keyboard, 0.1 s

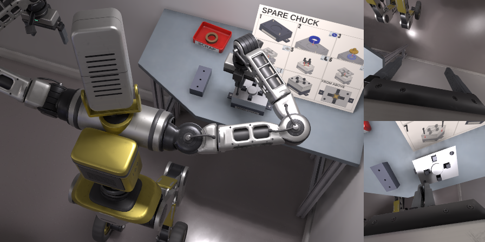R 169 1275 826, 0 100 0, 91 0 -42, 4. L -476 1174 961, 0 100 0, -95 0 31, 110. Base. Camera 1408, -2 88 47, 100 2 0

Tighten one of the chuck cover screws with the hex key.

R> d1 s1 e13 x4
